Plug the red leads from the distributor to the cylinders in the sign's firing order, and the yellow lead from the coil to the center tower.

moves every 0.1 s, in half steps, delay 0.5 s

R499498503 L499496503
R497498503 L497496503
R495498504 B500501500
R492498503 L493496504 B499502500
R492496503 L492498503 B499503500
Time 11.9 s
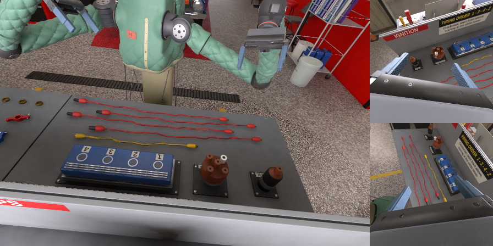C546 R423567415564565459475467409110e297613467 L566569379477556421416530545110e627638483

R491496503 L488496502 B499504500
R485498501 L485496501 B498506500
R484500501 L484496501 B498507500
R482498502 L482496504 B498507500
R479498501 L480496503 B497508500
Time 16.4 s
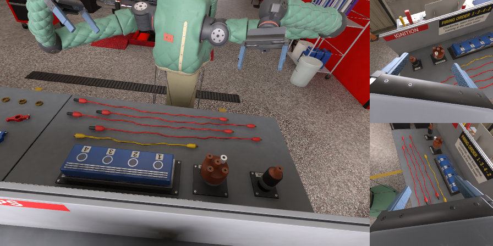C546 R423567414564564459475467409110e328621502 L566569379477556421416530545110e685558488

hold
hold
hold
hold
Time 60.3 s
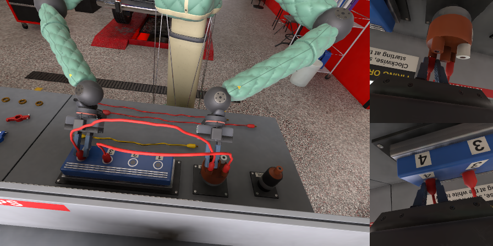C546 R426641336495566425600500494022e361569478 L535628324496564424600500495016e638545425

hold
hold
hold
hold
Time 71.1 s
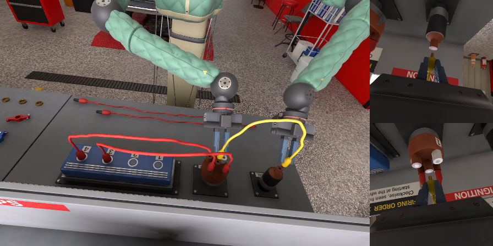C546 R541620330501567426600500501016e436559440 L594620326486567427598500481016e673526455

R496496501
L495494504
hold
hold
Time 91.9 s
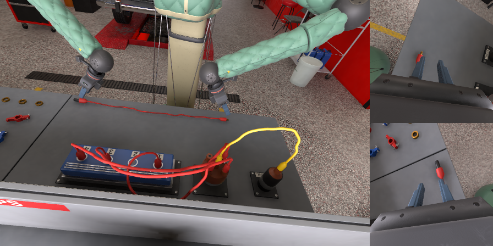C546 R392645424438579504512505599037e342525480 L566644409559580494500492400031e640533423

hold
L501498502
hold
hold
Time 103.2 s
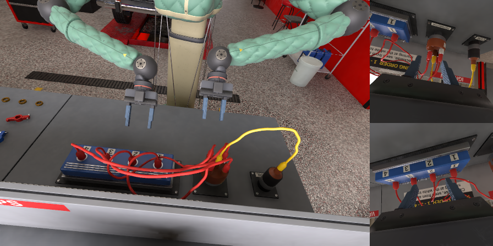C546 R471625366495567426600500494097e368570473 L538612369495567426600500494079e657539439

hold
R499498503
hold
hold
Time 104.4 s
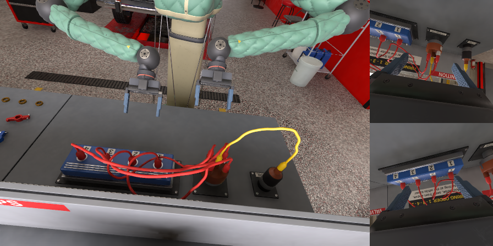C546 R472624374495567426600500494110e365571476 L538610377495567426600501494109e659539441

hold
hold
hold
hold
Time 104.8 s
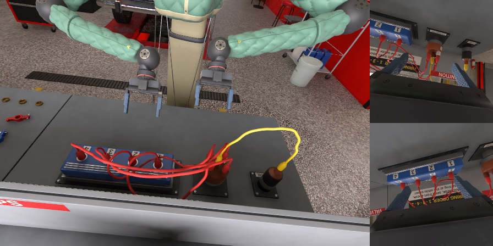C546 R472624374495567426600500494110e365571476 L538610377495567426600501494109e659539441

done
